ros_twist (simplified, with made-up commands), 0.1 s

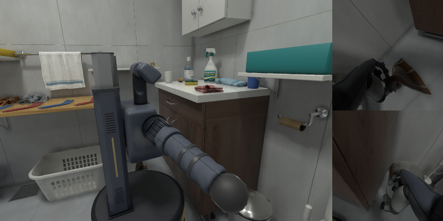R 365 -227 332, 4 50 -87, 100 -8 0, 16, tips 17 25 107, 17 68 108, 7 44 74, -10 40 66, -22 39 59. L 125 532 170, -1 -5 -100, -29 -96 5, 0, tips 18 -38 106, 22 -54 107, 7 -45 62, -10 -43 56, -22 -42 51. Base. Camera -162 -812 1000, 38 89 -26, 91 -41 -3

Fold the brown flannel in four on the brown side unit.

right_twist: {linear: {x: 0.000, y: 0.000, z: 0.000}, angular: {x: 0.00, y: 0.00, z: 0.00}}
right_gripper: {position: 0.017}
right_thumb: {thumb_x: 0.000, thumb_y: 0.000, thumb_z: 0.000}
right_index: {index_x: 0.000, index_y: 0.000, index_z: 0.000}
right_middle: {middle_x: 0.000, middle_y: 0.000, middle_z: 0.000}
right_ring: {ring_x: 0.000, ring_y: 0.000, ring_z: 0.000}
right_little: {little_x: 0.000, little_y: 0.000, little_z: 0.000}
left_twist: {linear: {x: 0.003, y: -0.020, z: -0.010}, angular: {x: 0.00, y: 0.00, z: 0.00}}
left_gripper: {position: 0.001}
left_thumb: {thumb_x: 0.000, thumb_y: 0.000, thumb_z: 0.000}
left_index: {index_x: 0.000, index_y: 0.000, index_z: 0.000}
left_middle: {middle_x: 0.000, middle_y: 0.000, middle_z: 0.000}
left_ring: {ring_x: 0.000, ring_y: 0.000, ring_z: 0.000}
left_little: {little_x: 0.000, little_y: 0.000, little_z: 0.000}
cmd_vel: {linear: {x: 0.000, y: 0.000}, angular: {z: 0.00}}
